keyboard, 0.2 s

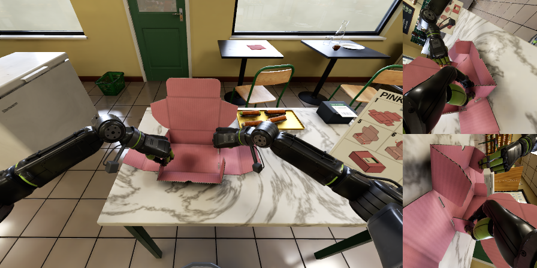R 78 489 457, -4 76 65, -100 -1 -5, 0, tips 15 40 123, 17 52 126, 7 45 63, -10 43 56, -22 41 51. L -140 479 356, -1 97 23, -100 0 -3, 0, tips 14 -40 124, 24 -51 125, 7 -54 126, -9 -41 58, -21 -39 53. Base. Camera 548, 0 69 73, 100 0 0

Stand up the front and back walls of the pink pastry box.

L> f12 w15 i2 little 0 -1 -1
